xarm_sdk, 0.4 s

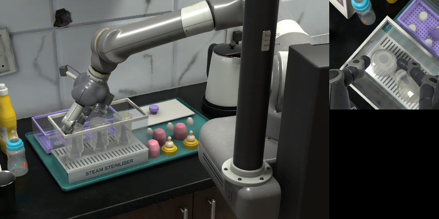R 567 392 148, 22 36 -90, 80 -60 -4, 51, tips 0 -39 176, 30 112 167, 0 35 178, -30 115 165. Base. Camera -810 524 874, 86 -25 -44, -27 -96 1
arm.set_servo_cartesian([567.1, 391.6, 148.1, -177.2, -25.0, 52.1])
arm.set_gripper_position(286)
arm.move_thumb(0.0, -39.1, 176.2)
arm.move_index(30.3, 112.4, 166.9)
arm.move_middle(0.0, 35.4, 178.3)
arm.move_ring(-30.3, 115.2, 165.1)
base.move(0.0, 0.0, 0.0)

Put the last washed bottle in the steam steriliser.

arm.set_servo_cartesian([566.9, 391.5, 150.2, -177.2, -25.0, 52.2])
arm.set_gripper_position(300)
arm.move_thumb(0.0, -41.0, 176.1)
arm.move_index(30.3, 112.1, 167.2)
arm.move_middle(0.0, 37.2, 178.3)
arm.move_ring(-30.3, 115.9, 165.4)
